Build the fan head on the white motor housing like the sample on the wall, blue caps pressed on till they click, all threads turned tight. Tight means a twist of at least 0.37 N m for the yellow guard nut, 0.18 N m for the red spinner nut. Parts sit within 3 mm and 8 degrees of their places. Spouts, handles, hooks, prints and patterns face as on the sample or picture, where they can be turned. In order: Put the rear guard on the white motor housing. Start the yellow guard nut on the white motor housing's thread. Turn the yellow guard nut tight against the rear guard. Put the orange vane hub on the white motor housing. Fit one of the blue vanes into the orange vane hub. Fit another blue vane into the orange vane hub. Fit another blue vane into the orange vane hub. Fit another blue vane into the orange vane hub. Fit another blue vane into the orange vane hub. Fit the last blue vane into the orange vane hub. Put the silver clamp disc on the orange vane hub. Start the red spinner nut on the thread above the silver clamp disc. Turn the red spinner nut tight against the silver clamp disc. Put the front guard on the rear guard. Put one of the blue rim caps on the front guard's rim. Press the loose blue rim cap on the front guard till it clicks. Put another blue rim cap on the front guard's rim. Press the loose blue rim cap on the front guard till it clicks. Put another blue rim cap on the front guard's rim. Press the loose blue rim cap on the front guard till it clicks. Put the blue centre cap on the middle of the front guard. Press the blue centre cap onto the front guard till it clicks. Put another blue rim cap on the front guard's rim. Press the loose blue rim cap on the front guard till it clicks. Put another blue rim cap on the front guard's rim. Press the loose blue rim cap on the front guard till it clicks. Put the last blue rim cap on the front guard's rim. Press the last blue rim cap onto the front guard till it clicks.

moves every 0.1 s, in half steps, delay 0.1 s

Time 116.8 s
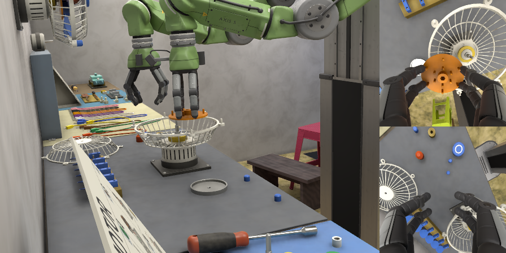C513 R467550570501600499599499485046t518469646i518531647m482532647r482469646e538504594 L497548511500600499507501600067t518540646i518458647m482458647r482543647e574500509

R468498563502444501500 L467502577502518501500
R477498545502458501500 L476510557502514501500
R488498525499476502500 L487518534501508503500
R496498511499488502500 L495518513
R500498506502492501500 L501510503
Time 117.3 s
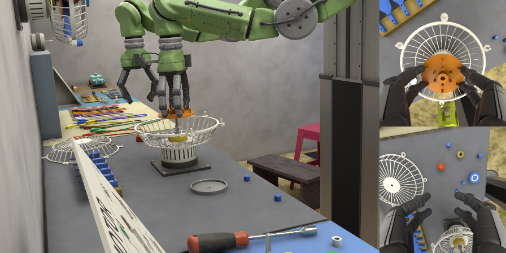C513 R460551582501600499597500523046t518469646i518531647m482532647r482469646e535502597 L490551527500600499519501598067t518540646i518458647m482458647r482543647e565500514

R500496504
hold
hold
hold
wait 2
R504500495 L503498497
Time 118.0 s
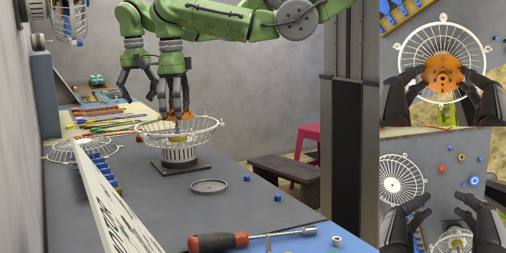C513 R460550583501600500597499526046t518469646i518531647m482532647r482469646e534501597 L490552527500600500519500598067t518540646i518458647m482458647r482543647e565501514

hold
hold
hold
L503506497500502500500
L501512496
L501518496500502500500
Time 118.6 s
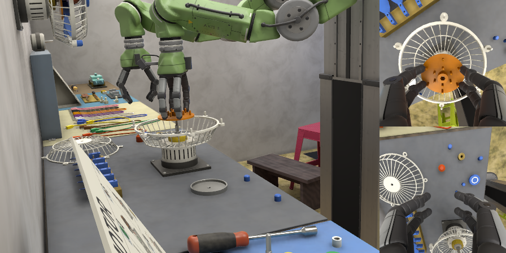C513 R460551583501600500597499526046t518469646i518531647m482532647r482469646e534502597 L490552527500600500519500598067t518540646i518458647m482458647r482543647e566501514

L501518498
R503498499 L503520499
L502516501
L504518501
L503518499
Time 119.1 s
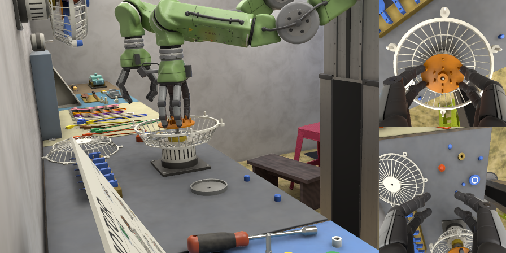C513 R460550583501600500597499526046t518469646i518531647m482532647r482469646e534502597 L490557526500600500520500598067t518540646i518458647m482458647r482543647e566502514

L503518499
L503516499
hold
L503504499
L503500499
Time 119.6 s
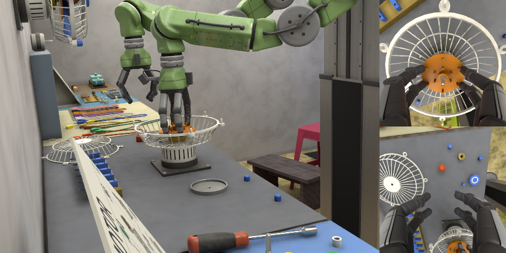C513 R460550583501600500597499526046t518469646i518531647m482532647r482469646e534502597 L490562526500600500520500598067t519540646i518458647m482458647r482543647e566504514

hold
Lr500481497
Lt500495500i500512499m500512499r500487499
Lt500502501i500502500m500502500r500497500
Lt500506500i500496500m500496500r500504500
Lt500506500i500495500m500494500r500505500
Lt500506500i500494500
Lt500503500i500497500
Lt500501500r500501500
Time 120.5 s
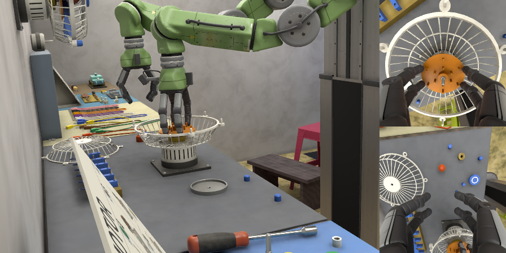C513 R460550583501600500597499526046t518469646i518531647m482532647r482469646e534502597 L490562526500600500520500598077t519547647i518454647m482454647r482546647e566504514

Lt500499500
L502488501m500500499
L502480501
L502478501
L503482499
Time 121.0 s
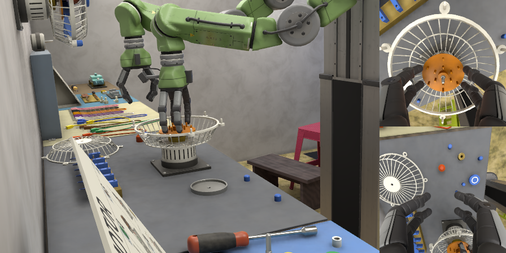C513 R460550583501600500597499526046t518469646i518531647m482532647r482469646e534502597 L490560526500600500520500598078t519547647i518453647m482453646r482547647e566503514

hold
hold
hold
R497502492499490504500t500505500i500494500m500494500r500505500 L501476498t500495500i500505500m500506501r500495500
R489506483497478507500t500511500i500489500m500488500r500511500 L502458494t500490500i500511500m500512501r500489500
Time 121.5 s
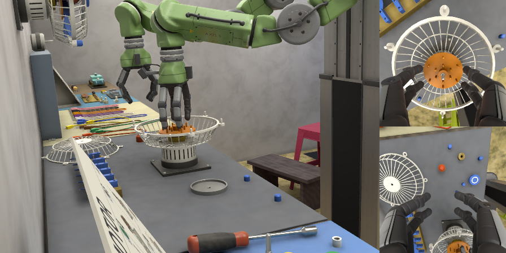C513 R460550583501600500597499526046t518469646i518531647m482532647r482469646e534502597 L490558526500600500520500598078t519547647i518453647m482453646r482547647e566503514

R480512469496464511500t500511500i500489500m500488500r500512500 L505456476500494500500t500489500i500511500m500513501r500489500
R471518457496450516500t500504499i500494498m500493498r500506499 L511470453500488500500t500489500i500512500m500512500r500488500
R465522446497438520500t500513496i500480493m500480493r500519494 L515482427500482500500t500488500i500512500m500512500r500488500
R462526441500434523500t501500500i500499500m500498500r500501500 L518492408500478500500t500488500i500512500m500513500r500488500
R459526439501432526500t500509498i500488497m500487496r500513496 L520500396501474498500t500487500i500513500m500513500r500487500
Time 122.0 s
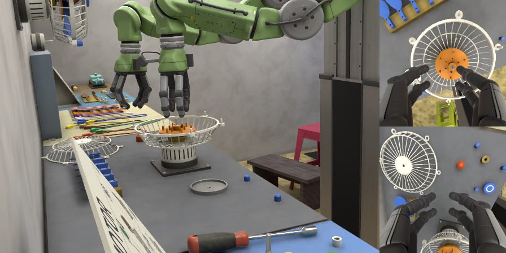C513 R453554574491600496581510557021t518481645i518518645m482518645r482481645e533503595 L491550518499600500513500599049t519532647i518467647m482468647r482533647e568500511

R458526441503432527500t500496502i500507503m500507503r500494503 L521502394501474498500t500497499i500504499m500504499r500496499
R460526442505432527500m500506502 L521500394498474499500t500493498i500510497m500509497r500490497
R460524442508432529500t500495502 L521500394498474499500t500497500i500504500m500503500r500496500
R460526442510432530500 L519498392498472499500t500496499i500505499m500505499r500495499
R458526441512434530500i500502501 L519498394498474499500t500494499i500508498m500509498r500492498
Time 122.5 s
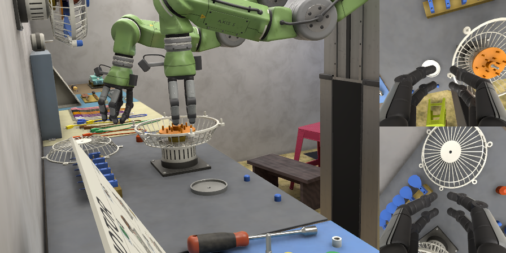C513 R442561559474596489531519593019t518482646i518517646m482517646r482483646e531506591 L496550491500600501490499600023t519520646i518481645m482481645r482520645e571500505

R458526441513436533500 L519498400498476499500t500499500i500501500m500501500r500499500
R461524445516438532500 L518500413498478499500t500496499i500505499m500505499r500495499
R468522454515448527500 L513500438497484501500t500503501i500496502m500495502r500504502
R475516465513460522500 L510500463497490501500
R486508480507476515500 L507498481
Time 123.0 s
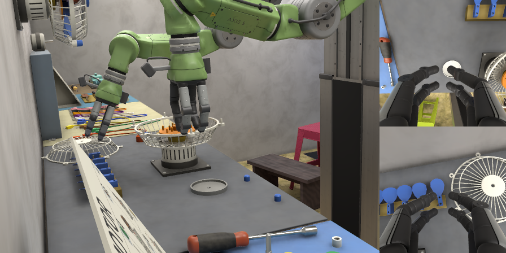C513 R431568544458589483475507597022t518481646i518519647m482519646r482482646e528506587 L500550467500600501470500595015t519516645i518485645m482486645r482515645e570500498

R493502491503488510500 L504498491500498500500
R497500497500494504500 L501498498500498500500
R499502497501494503500 L502498501
hold
hold
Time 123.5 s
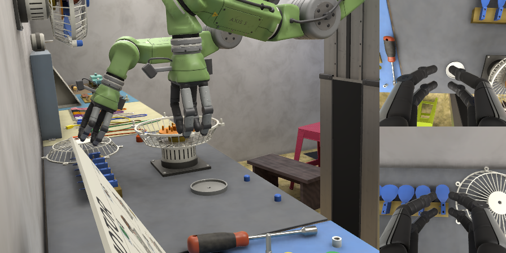C513 R428570541454587481462501593022t518481646i518519647m482519646r482482646e527506586 L500550464500600500467500595021t519519646i518481646m482482647r482519646e569500497

hold
hold
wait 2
R501498503 L500498504
hold
R501498503
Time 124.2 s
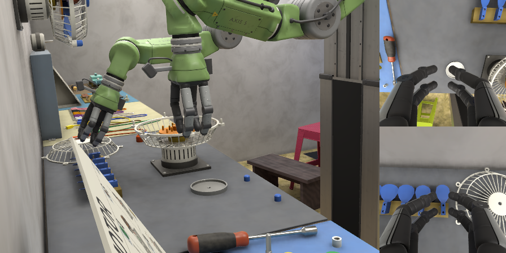C513 R428570541454587481461500592022t518481646i518519647m482519646r482482646e527506586 L500550465500600500467500595021t519519646i518481646m482482647r482519646e569500497

hold
hold
R501518503500502500500
R501536503500504500500
R501544503
R502534501
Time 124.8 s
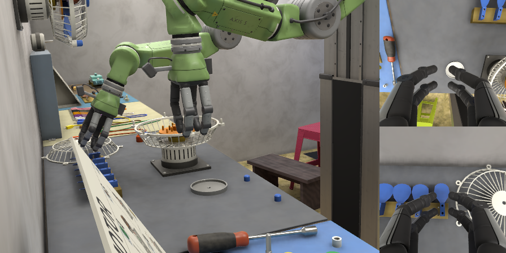C513 R428575541454587481463500593022t518481646i518519647m482519646r482482646e526506585 L500550465500600500467500595021t519519646i518481646m482482647r482519646e569500497

R502520501
hold
hold
hold
Rt500505500i500495500m500495500r500505500
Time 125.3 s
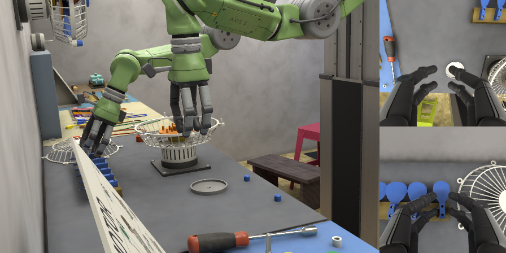C513 R428578541454587481463500593022t518481646i518519647m482519646r482482646e526507585 L500550465500600500467500595021t519519646i518481646m482482647r482519646e569500497

hold
Rt500505500i500495500
Rt500505500i500495500m500495500r500499500
R501498503t500505500i500495500m500495500r500499500
Rt500505500i500495500m500495500
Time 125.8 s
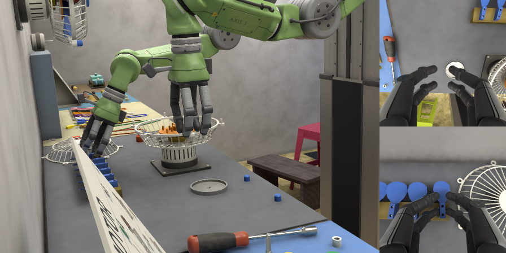C513 R428578541454587481463500593009t518488647i518513647m482513647r482484647e526507585 L500550465500600500467500595021t519519646i518481646m482482647r482519646e569500497

Rt500505500i500494500m500495500
Rt500505500i500494500m500495500
Rt500504500i500494500m500498500
Rt500506496i500489494m500489494r500513495
Rt500516490i500475484m500474484r500529486
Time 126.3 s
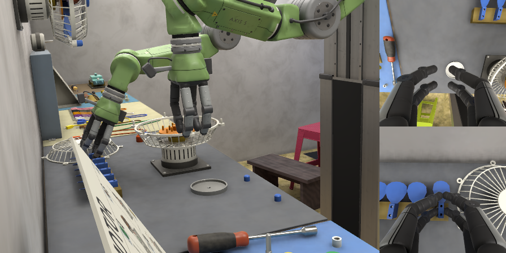C513 R428578541454587481463500593000t518494647i518507648m482509647r482483647e526507585 L500550465500600500467500595021t519519646i518481646m482482647r482519646e569500497

Rt500511493i500482489m500481490r500521491
Rt500504498i500494497m500492497r500510497
Rt500499500i500500499m500497499r500505499
hold
hold
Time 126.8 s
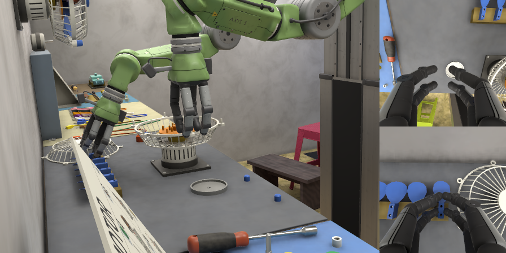C513 R428578541454587481463500593000t518493646i518506646m482508646r482484647e526507585 L500550465500600500467500595021t519519646i518481646m482482647r482519646e569500497

R502486501
R502472501t500506497i500491496m500488495r500513495
R504456500t500518490i500475485m500472484r500529485
R513446499500498500500t500521487i500470480m500467478r500534480
R524426492500494500500t500514492i500479488m500475486r500525487
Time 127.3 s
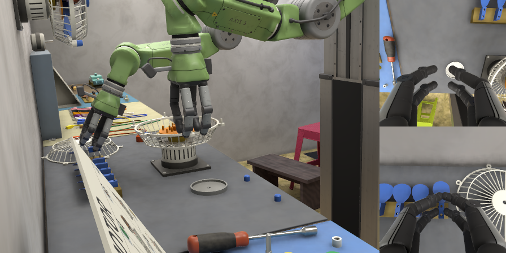C513 R428572541453586481463500593000t518495645i518505645m482508646r482486646e527507585 L500550465500600500467500595021t519519646i518481646m482482647r482519646e569500497

R539414487500490500500t500506497i500489495m500485493r500516494
R553410479500486500500t500499500i500499500m500495498r500505498
R567418476500484500500t500497501i500502501m500497499r500504499
R580434470501480498500t500498500i500502500m500496498
R590452466501478498500
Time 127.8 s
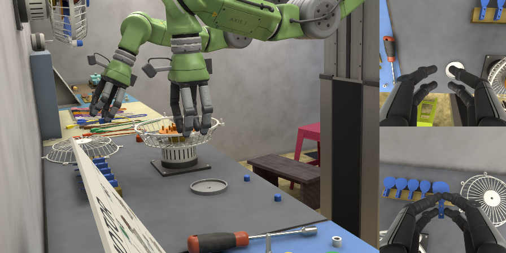C513 R441551536455586476453500588000t518492645i518506645m482509646r482484646e535507588 L500550465500600500467500595021t519519646i518481646m482482647r482519646e569500497

R598472462501476498500t500512494i500484491m500479490r500521491
R602488462500474500500t500523486i500469478m500465476r500536478
R605496460500474500500t500528482i500463471m500458468r500543470
R607500461501474498500t500521487i500471480m500465476r500536478
R597500464501476498500t500514492i500479488m500473484r500528486
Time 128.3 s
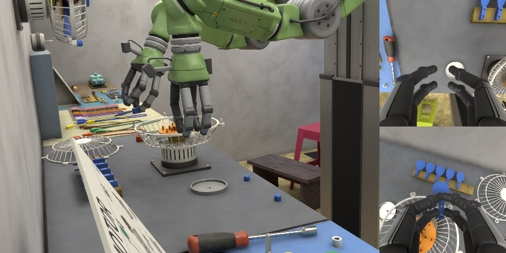C513 R466546526461586468436499577000t518495644i518504643m482507646r482486646e549509592 L500550465500600500467500595021t519519646i518481646m482482647r482519646e569500497

R585504468501478498500t500507496i500488494m500481491r500519492
R565518475498484499500t500500499i500498499m500491496r500510497
R547534484498488499500t500495501i500504502m500497499r500504499
R526542493
R511536500
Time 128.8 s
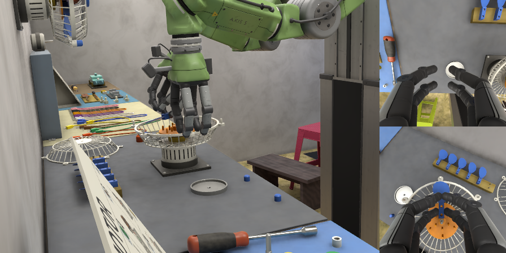C513 R483551519467587463425500566000t518491644i518506644m482509646r482485647e557510596 L500550465500600500467500595021t519519646i518481646m482482647r482519646e569500497

R502520501t500511494i500485491m500479489r500521490
Rt500524486i500469478m500464476r500536478
Rt500528482i500464471m500458467r500543470
Rt500520488i500473481m500465476r500536478
Rt500513493i500481489m500473484r500528486
Rt500506497i500490495m500481491r500519492
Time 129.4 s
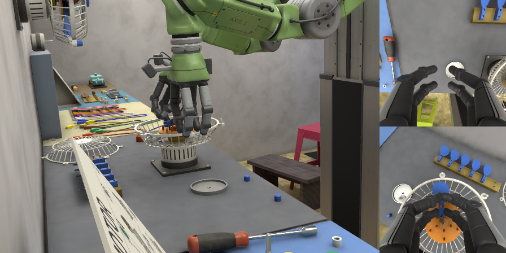C513 R484555519467587462425500566000t518494643i518504643m482507646r482486646e558511597 L500550465500600500467500595021t519519646i518481646m482482647r482519646e569500497

R501500503500498500500t500499500i500499500m500491496r500509497
R499502504497496501500t500494502i500506503m500497499r500504499
R496506505495496502500t500495501r500504499
R498512506t500498500i500502501m500494497r500506498
R500516504t500513493i500482489m500476487r500524488
R501516503t500526485i500466475m500462473r500538476
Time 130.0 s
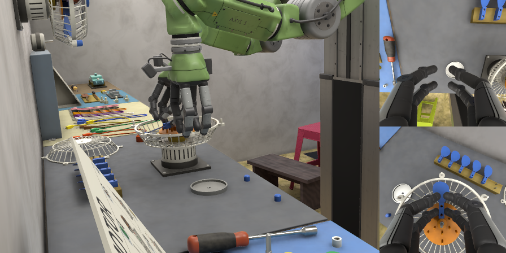C513 R483556520467585460423501564004t518489644i518509645m482509646r482485646e559512598 L500550465500600500467500595021t519519646i518481646m482482647r482519646e569500497

R502512501499502502500t500527483i500465472m500458468r500543470
Rt500520487i500472479m500463473r500538476
Rt500514492i500480487m500471482r500530484
Rt500507496i500488494m500479489r500522490
R501500503t500500499i500497500m500488495r500513496
Rt500493502i500506503m500497499r500504499
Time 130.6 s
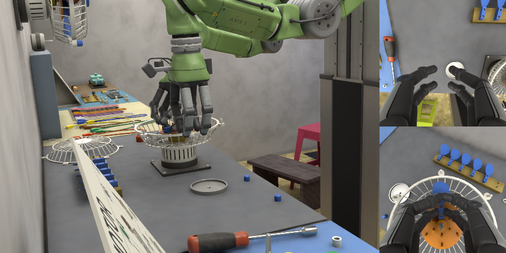C513 R483559520466585460424500565000t518494642i518505642m482507646r482486646e559513598 L500550465500600500467500595021t519519646i518481646m482482647r482519646e569500497

Rt500493502i500507503m500497499r500503499
Rt500491502i500511503m500501499r500502499
Rt500490502i500512503m500506500r500499500
Rt500491502i500511502m500508500r500498500
Rt500495501i500507501m500508500
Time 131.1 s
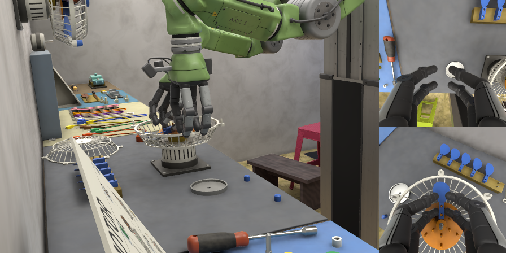C513 R483559520466585460424500565015t518484645i518515646m482511646r482484646e559513599 L500550465500600500467500595021t519519646i518481646m482482647r482519646e569500497

Rt500499501i500502500m500505500
hold
Rt500502500
Rt500502500i500498499
R502496501t500499500i500497499m500499500r500501500
